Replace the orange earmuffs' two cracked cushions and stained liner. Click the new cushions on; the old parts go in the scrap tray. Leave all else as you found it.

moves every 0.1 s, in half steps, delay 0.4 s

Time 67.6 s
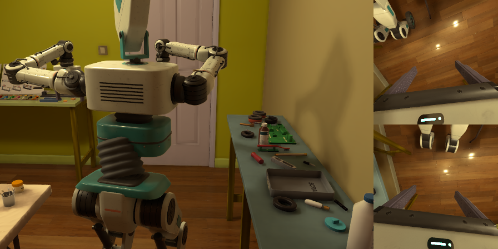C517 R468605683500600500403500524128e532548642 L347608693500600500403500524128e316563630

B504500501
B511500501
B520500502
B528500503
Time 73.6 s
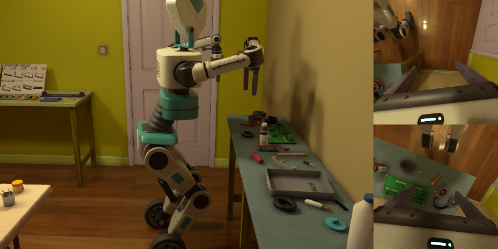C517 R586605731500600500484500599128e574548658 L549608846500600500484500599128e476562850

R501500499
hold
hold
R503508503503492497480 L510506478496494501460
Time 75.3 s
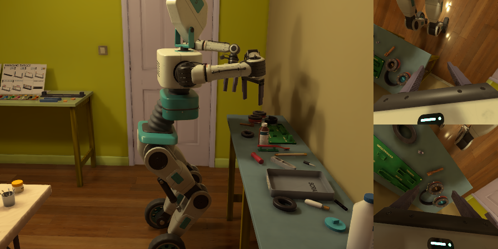C517 R592620737509598519438490578108e576559650 L568620804488596475443513581076e503550845

R515532514508472485500 L543524406489474518500
R512530513508472485500 L543526406489474518500e565534459
R509524510507478486500 L544524408489474518500e562538456
R505518506505486490500 L541524413489476518500e557532452
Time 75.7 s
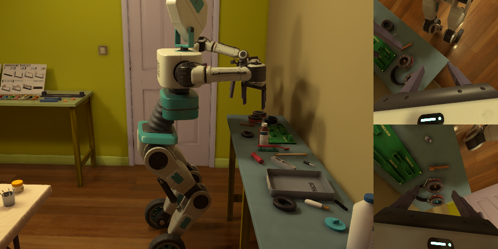C517 R595628740513595528420493560108e576565647 L577626783483592464426512566076e519548837

R503508503502492496500 L534518430491482514500
L521514452495488510500
L511506477498492504500
hold
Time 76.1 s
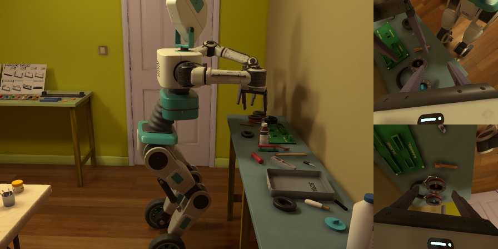C517 R597634743517592536410499544108e576570644 L587631763477585453413504549076e535554827

L500498500499500499500
L500500500
hold
R501502501 L500504500
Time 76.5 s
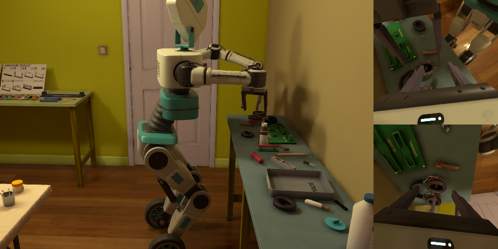C517 R598634743517591537409500542108e576570644 L591634754476582448409499542076e542558820

R502514509 L497522497
R503530513500502500500 L493542493500502500500
R505536514 L490548485
R506534513 L491540484
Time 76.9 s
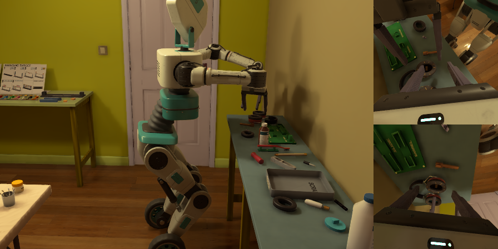C517 R598634743517591537409500542108e576570644 L591634754476582448409500542076e542559820

R505530514 L494532490
R505526512 L499524496
R504516507 L499516501
L499514501
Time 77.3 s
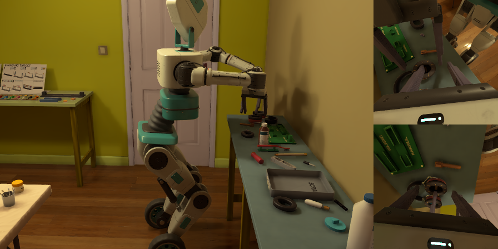C517 R599640746517591537410500543108e576573646 L589642752475582448410500543076e543562820

hold
hold
R501500499500500500460
R501500499500500500460
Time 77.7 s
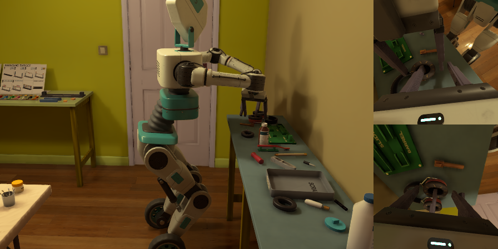C517 R599645748517591537410500543108e576576649 L589645751476582447410501543076e543565820

R500500500500500500460
R500500500500500500460
R499500501500500500490
R499500501500500500490
R499500501500500500490
